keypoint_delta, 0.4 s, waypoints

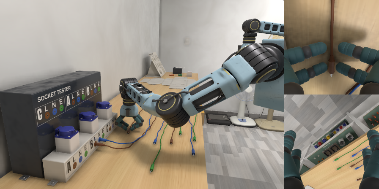R 559 147 1110, 0 100 0, -81 0 -59, 112, tips 19 -66 131, 19 66 131, -19 66 131, -19 -66 131. L -58 417 900, 0 100 2, 99 0 -11, 14, tips 19 16 109, 19 -14 108, -19 -14 108, -19 15 108. Base. Camera 416, 0 26 97, 100 0 0

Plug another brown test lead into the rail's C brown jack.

R500500500 L501509500503499499494499500t500501501i500498501m500498501r500502501 B500500500
